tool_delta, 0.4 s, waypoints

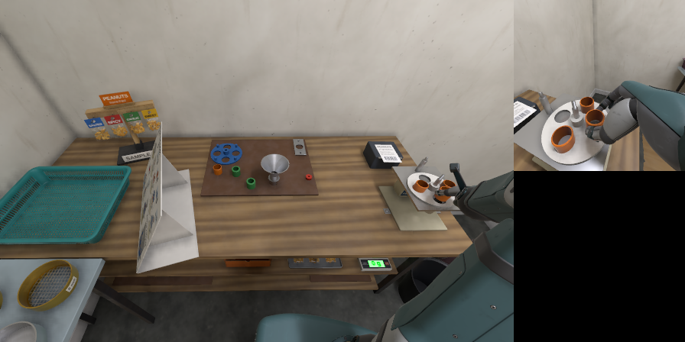R 595 551 438, -4 77 64, 100 1 5, 19, tips 15 23 124, 15 70 125, 6 45 62. Base. Camera 729, 0 72 69, 100 0 0

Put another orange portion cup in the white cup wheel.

R491502508500500499485t500509498i500491498m500500500 B500500501
